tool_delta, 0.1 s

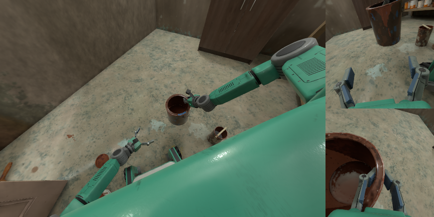R 168 631 487, -32 68 66, 82 -16 56, 8. L -115 739 260, 61 30 73, 77 0 -64, 116. Base. Head -22 57. Camera 1005, 0 84 54, 100 0 0

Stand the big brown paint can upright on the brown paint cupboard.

R503501497502500503493 L500500500500500500500 B505521443 E501500
